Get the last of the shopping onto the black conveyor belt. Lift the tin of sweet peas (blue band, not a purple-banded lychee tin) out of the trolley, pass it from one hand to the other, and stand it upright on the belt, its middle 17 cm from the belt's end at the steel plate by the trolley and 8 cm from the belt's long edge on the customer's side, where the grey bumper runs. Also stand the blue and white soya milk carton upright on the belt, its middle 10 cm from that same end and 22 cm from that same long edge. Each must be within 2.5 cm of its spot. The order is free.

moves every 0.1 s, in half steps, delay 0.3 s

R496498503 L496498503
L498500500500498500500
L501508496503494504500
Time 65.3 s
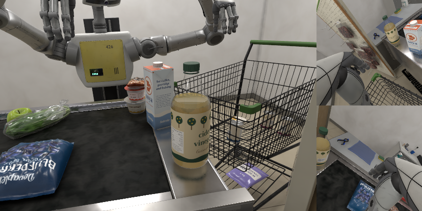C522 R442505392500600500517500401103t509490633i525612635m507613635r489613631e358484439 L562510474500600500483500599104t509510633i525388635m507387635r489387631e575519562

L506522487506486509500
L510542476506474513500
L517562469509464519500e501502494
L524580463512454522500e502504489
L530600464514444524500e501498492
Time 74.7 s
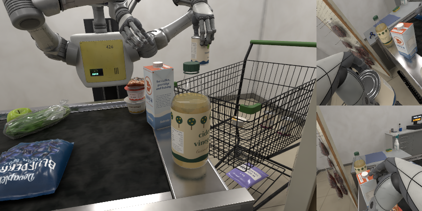C522 R492517448570568477473494404099t509494634i525609635m507610635r489610631e391487440 L539520469499600501481499598066t512491634i525409635m506408636r489415631e562489576

R527506540499506486500e549474546 L453490478498518500500t502455489
R512502520501504492500e523484524 L474494489t502455489
Lt502455489
Lt502455489
R496496503 Lt502455489
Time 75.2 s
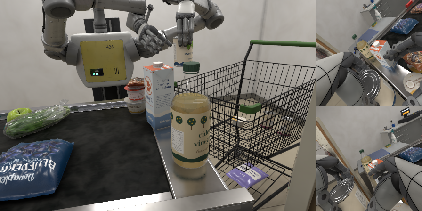C522 R506521464580551468463500407101t509493634i525610635m506610635r489610631e411477455 L521518460500600500508500600066t512491634i525409635m506408636r489415631e571497554

Lt502455489
Lt502455489
R496498503 Lt502455489
R494496503 L496496503t502455489
Lt502455489
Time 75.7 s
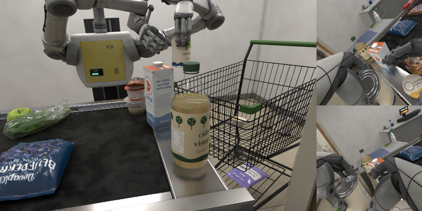C522 R507521465580550467462500408101t509493634i525610635m506610635r489610631e412476456 L520518459500600500509500600066t512491634i525409635m506408636r489415631e571497553

Lt502455489
Lt501455489
Lt501455489
R506504499t500502500i500498500r500498500e507500505 Lt501455489
R521514494t500507501i500496501m500498500e515494514 Lt501455489
R536524487t500501500i500499500m500499500r500499500e523500516 L498496502t501455489
R545530482m500498500e530516511 Lt501455489r501505500
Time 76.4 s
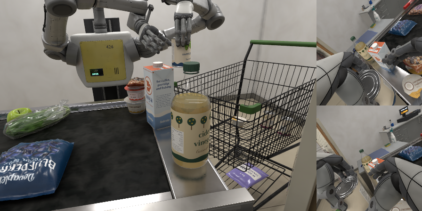C522 R507521465580550467462500407100t509493634i525609635m506610635r489610631e412476456 L520518459500600500509500600066t512491634i525409635m506408636r489415631e571497553

R536526483500498500500m500499500e526532497 Lt501455489
R515512493e515540483 Lt501455489
R500500500e508544476 Lt501455489
R502504500t500503500i500496500m500497500r500497500e509536484 Lt501455489
R517514493t501506500i500495500m500495500r500493500e515514505 Lt501455489
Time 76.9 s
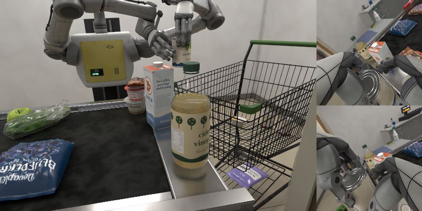C522 R517527461580551468463500407097t509495634i525608635m506608635r489609631e418478459 L520519459500600500509500600066t512491634i525409635m506408636r489414632e571497553

R523514492t501504500i500495500m500495500r500495500e517498515 Lt501455489
R514506498t501504500i500495500m500495500r500495500e512496512 Lt501455489
R500500500t501504500i500495500m500495500r500495500e505500503 Lt501455489
Rt500501500i500499500m500499500 Lt501455489
Rt500511501i500494501m500497500r500494500 Lt501455489
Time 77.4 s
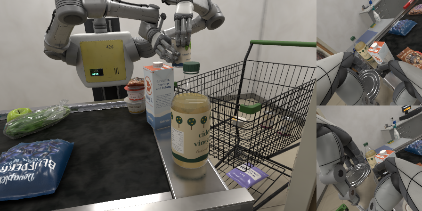C522 R520530460580550468463500407086t510500634i525602635m506603635r489603631e420484457 L520519459500600500509500600066t512491634i525409635m506408636r489414632e571497553

Rt500501500i500499500m500499500r500499500 Lt501455489
Rt500503500i500496500m500495500r500497500 Lt501455489
Rt499496499i500497499m500495500r500495500 Lt501455489
R496498503i500496500m500495500 Lt501455489
Ri500495500m500495500r500495500 Lt501455489
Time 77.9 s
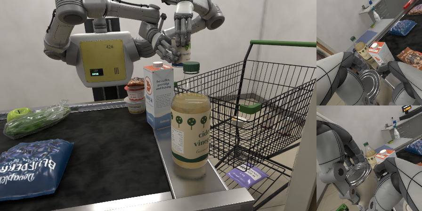C522 R520530459580550468463500407076t511505634i525596636m506598635r489596631e420483457 L520519459500600500509500600066t512491634i525409635m506408636r489414632e571497553

Ri500494500m500495500r500495500 Lt501455489
Rt500503500i500499500m500499500 Lt501455489
Rt501520500i499491500m500496499 Lt501454489
Rt502537496i499482498m500491498r500495500 Lt501454489
Rt503546492i499475496m500487498r500493499 Lt501454489
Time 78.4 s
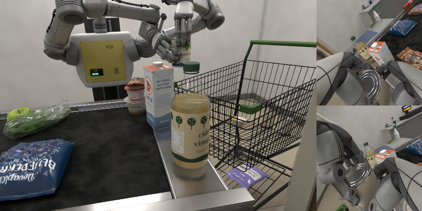C522 R520530459580550468463500407072t511502634i525590635m506591635r489589631e420484457 L520519459500600500509500600066t512491634i525410635m506409636r489415632e571497553

Rt503544492m500487498 Lt501454489
Rt504546490i498472495m500484497r500492499 Lt501454489
Rt503546490 Lt501454489
Rt503546490 Lt501454489
Rt503546490 Lt501454489
Rt503546490 Lt501454489
Rt503546490 L496498501t500474497i498516499m500509499r500503500
Rt503546490 Lt500498500i500501500m500501500r500501500
Rt503546490 Lt500501500i500499500m500499500r500499500
Rt503546490
Rt503546490i498473495 Lt500499500i500499500m500499500r500498500
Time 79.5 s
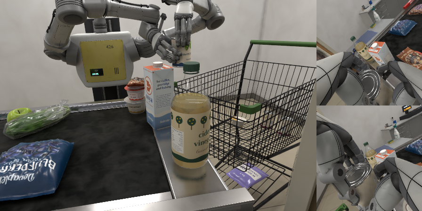C522 R520530459580550468463500407067t511507634i525589636m507591635r489588631e420484457 L520519459500600500509500600067t512492634i525410636m507408636r489415632e571497553

Rt503546490 Lt500499500i500499500m500499500r500498500
Rt503546490 Lt500503500i500495500m500495500r500495500
Rt503546490 Lt499506500i500492500m500492500r500489500
Rt503546490 Lt499507500i500490500m500490500r500487500
Rt503546490 Lt499507500i500490500m500490500r500487500
Rt503546490 Lt499506499i499492500m500490499r500489500
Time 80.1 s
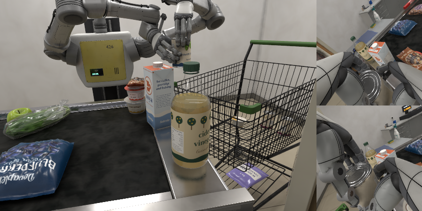C522 R520530459580550468463500407067t511507634i525589635m507591635r489588631e421484457 L520519459500600500509500600076t511496634i525405636m507404636r489410632e571497553

Rt503546490 Lt499504500i500494500r500492499
Rt503546490 Li500498500m500497500
Rt503546490 Lm500501500
Rt503546490
Rt503546490
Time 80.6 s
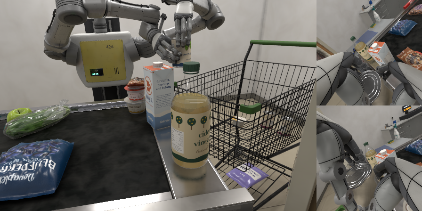C522 R520530459580550468463500407067t511507634i525589635m507591635r489588631e421484457 L520519459500600500509500600100t509506633i525391636m507390635r489392631e571497553

Rt502546490
Rt502546490
Rt502546490 L496488503
Rt502546490 L496470503
Rt502546490 L496452501
Rt502546490 L495440495500498500500
R488496500500502500500t502546490 L489444486500494500500e502504435
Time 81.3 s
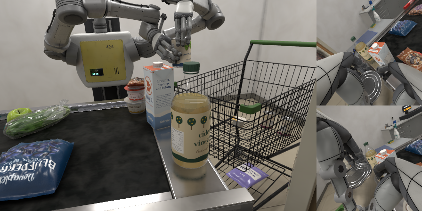C522 R520530459580550468463500407067t511507634i525589635m507591635r489588631e421484457 L520517459500600500509500600099t509507634i525391636m507391635r489391631e571497553

R470496493500504500500t502546490 L483464473500490500500e499504425
R449498485500508498500t502546490 L477486463500486498500e498510423
R429498476500512498500t502546490e465480488 L474498458500484498500e495510426
R413498471500516500500t502546490e456462494 L476504458500484498500
R403498471498518500500t502546490 L477504462500484500500
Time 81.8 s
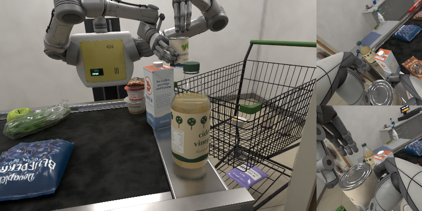C522 R516530458580550466461500408067t511507634i525589635m507591635r489588631e419483456 L518505455499600500503500600099t509507634i525391636m507391635r489391631e572498539

R399498469498520502500t502546490 L477504462500484500500
R399500467500520502500t502546490e444466494 L478506459500484500500
R398500465500520500500t502546490r501493499e445450508 L478506459500484498500
R399498467500520500500t502546490e443450510 L477506462500484498500
R399498467500520502500t502546490e441468498 L477504462498484498500
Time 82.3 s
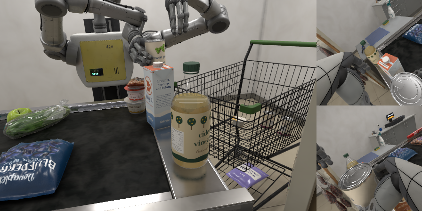C522 R492531449574550454447500415067t511507634i525589635m507591635r489588631e406477452 L512507443500600501488499599099t509507634i525391636m507391635r489391631e569500520

R399500467500520502500t502546490e441474498 L476506460498484500500
R398504465500520500500t502546490m499485498e442470506 L476506460500484500500e479488461
R401510467500520500500t501546490e445482500 L477508462500486500500e478482467
R405526470500518500500t501546490e455502488 L479508463498486498500e478488465
R416548474500516502500t501546490m500485497e480504491 L479512461498486498500e478488467
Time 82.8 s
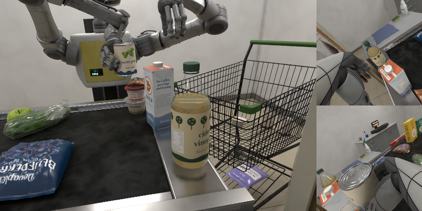C522 R465532439565550442434500425067t511507634i525589635m507590635r489588631e390466453 L507509431499600501473499596099t509507634i525391636m507391635r489391631e564500505

R435570479500514502500t501546490e510518488 L479516461500488500500e478488469
R461588489t501546490e536546473 L481516465500490500500
R481598497500504500500t501546490e556556474 L482520467498492500500
R492598499t501546490e571554485 L482524467498494500500
R496586503t501546490e563554487 L483528471500496500500
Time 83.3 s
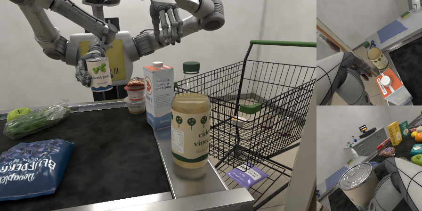C522 R444545431556550434424500435067t511507634i525589635m506590636r489588631e383465452 L502513420500600501461499592099t509507634i525391636m507391635r489391631e557496496

R497566505t501546490 L484526477
R495548505t501546490 L487520484498498498500
R496534503t501546490e524524498 L493508493
R496520503t501546490e521508506 L496500501
R497508505t501546490r500493500
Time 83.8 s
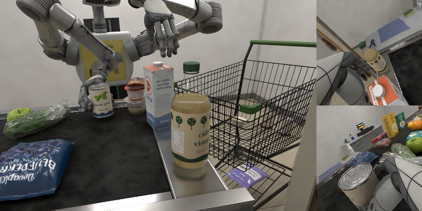C522 R443568431556549433423500436067t511507634i525589635m506590636r489588631e398480446 L498520412500600501457499590099t509507634i525391636m507391635r489391631e553498488

R497506505t501546490
Rt501546490
Rt501546490
Rt501546490
Rt500538494i497479497m499488498r500494500 L498500502t500499500i500501500m500502500r500502500
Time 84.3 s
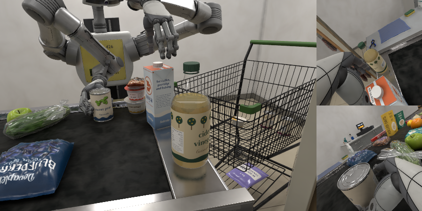C522 R443572431556549433423500436067t511507634i526589636m507590635r490588631e402483446 L498521411500600500456500590099t509507634i525391636m507391635r489391631e553499487

Rt500515499i499492499m500495499r500498500 L498516502t500498500m500501500
Rt500499500i500501500m500501500r500501500 L498536502500502500500t500490502i500505501m500503501
L498552502t500499500i500501500m500501500
Ri500501500m500501500r500501500 L498560502500502500500t500495500i500502500m500503500r500504500
Rt500501500m500501500r500501500 L498556502t499505499i500498499m500501500r500502500
R496496503t500499500i500502500m500503500r500503500 L498544502t500500499i500502499m500503500r500505500
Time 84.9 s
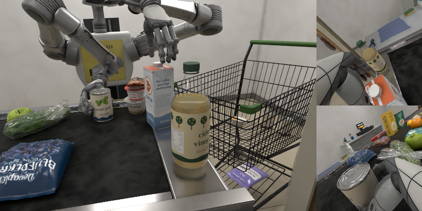C522 R443572431556549433423500436069t511505634i526590635m507591635r490589631e402483446 L498525411500600500457500590094t510503634i525393636m507393635r489392631e554501488

R490484512t499496500i500506500m500506500r500507500 L498526502t500498499i500503499m500505500r500506501
R482470522t499494500i499510500m499508500r499510500 L496508503t500497500i500505500r500506501
R473448531t499494500i499510500m499510500r499511500e496440535 Lt501496500i500506500m500505500
R468428536t499494500i499510500m499510500r499511500e487416549 Lt500495501i500504501m500501500
R473412533t499495500i499508500m500508500r500509500e460412548 Lt501483501i499509501m500504500
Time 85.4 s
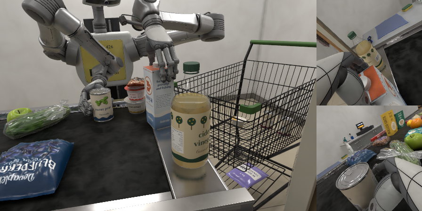C522 R442571432556550434423500436075t511502634i526594636m507595635r490593631e402482447 L498538411500600500458500591088t510501634i525397635m507397635r489398631e556508488

R478402524 Lt500500499i500501500m500501500
R483402517i500501500 Lt500498500i500501500m500502500r500502500
R488408512 Lt499493500i500503500m500502500r500505500
R493428507t500501500 Lt500499500i500498500m500499500r499500500
R495448505 Lm500499500
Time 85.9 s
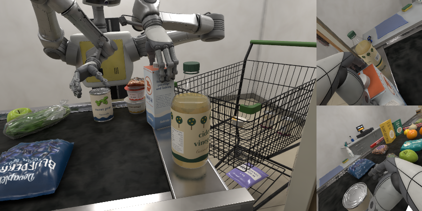C522 R436552440556550434423500436099t509493634i525609636m506609636r489608631e393462458 L498538412500600500458500591073t511493635i524405636m506403635r489402632e556508488

R497472505 Lt500501499
hold
hold
Lm500501500
Li500503500m500505500r500504500
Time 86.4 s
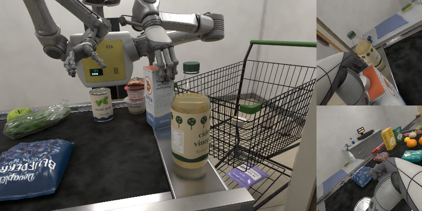C522 R434535442556550434423500436098t509494634i525609636m507609635r489609631e379450465 L498538411500600500458500591079t511497634i525402636m506402635r488402632e556508488

hold
Li500503500m500505500r500504500
Li500503500m500505500r500504500
Li500504500m500505500r500504500
Lm500505500r500504500
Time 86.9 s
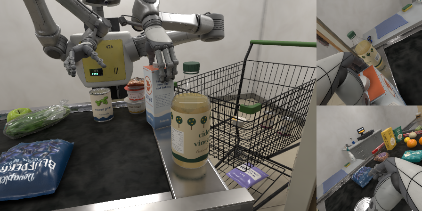C522 R434535442556550433423500436098t509494634i525609636m507609635r489609631e379450466 L498538411500600500458500591076t511497633i525405636m506406635r488405632e556508488

Li500504500m500499500r500505500
Li500504500m500499500r500505500
Li500504500r500500499
Li500500499
Lt501487501i500504500m500503500r500502500
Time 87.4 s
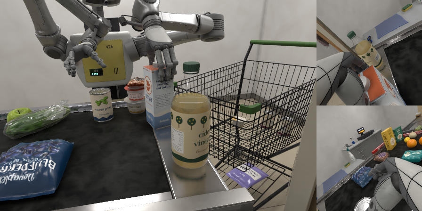C522 R434535442556550433423500436098t509494634i525609636m507609635r489609631e379450465 L498538411500600500458500591072t511498633i525409636m506411636r488411632e556508488

Lt501476500i499510499m500506499
Lt502466497i499516498m500509498r500504500
Lt502467497r500505499
Lt502468497i499516498m500509499
Lt502469497
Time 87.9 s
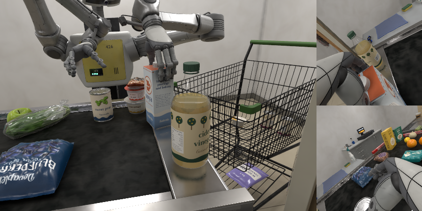C522 R434535442556550433423500436098t509494634i525609636m507609635r489609631e379450465 L498538411500600500458500591069t511497634i525412636m506411636r488411632e556508488

Lt502468497
Lt502468497
Lt501468497m500508498
Lt501468497
Lt501468496r501505500
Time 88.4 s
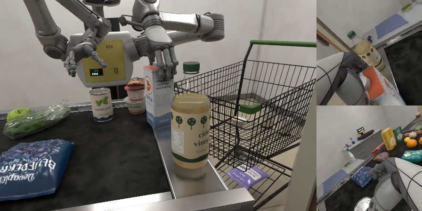C522 R434535442556550433423500436098t509494634i525609636m507609635r489609631e379450465 L498538411500600500458500591066t511495634i524413635m507412635r488412631e556508488

R496500501 Lt501468497
Lt501468497
Lt501468497
Lt501468497
Lt501468497
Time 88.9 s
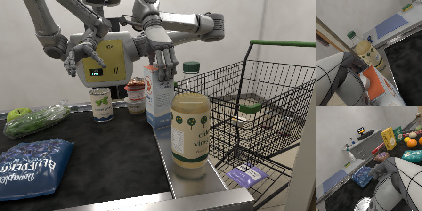C522 R434535441556550433423500436098t509494634i525609636m507609635r489609631e379450465 L498538411500600500458500591066t511495634i524413635m507412635r489412631e556508488

L496490501t501468497
L494474499t501468497
L483462495t501469497r500505499
L461456489t501469497e473478472
L441458478t501469497e455476455
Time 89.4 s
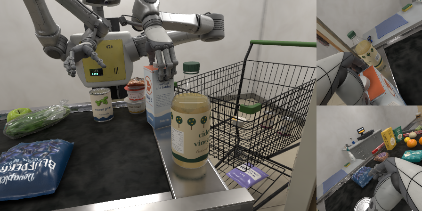C522 R434535441556550434423500436098t509494634i525609636m507609635r489609631e379450465 L498538411500600500458500591066t511495634i525413635m507412635r489412631e556508488

L426472471t501469497e445486443
R496498501 L417486466500502500500t501469497e440498440
L417492466t501469497e437498442
L423494469t501469497e438496450
L435496475t501469497e446498459
